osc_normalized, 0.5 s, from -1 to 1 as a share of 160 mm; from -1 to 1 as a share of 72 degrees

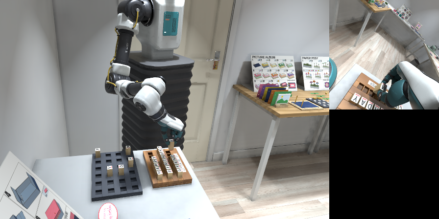R 415 -209 82, 2 4 -100, 34 94 4, 5, tips 15 32 124, 16 60 126, 7 45 63, -10 43 56, -22 42 51. Base. Camera 1031 -716 578, -73 55 -41, 57 82 7

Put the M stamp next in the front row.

[0.025, 0.004, -0.147, 0.000, 0.000, 0.000, 1.00, 0.000, 0.000, 0.000, 0.000, 0.000, 0.000, 0.000, 0.000, 0.000, 0.000, 0.000, 0.000, 0.000, 0.000, 0.000, 0.000, 0.000, 0.000]
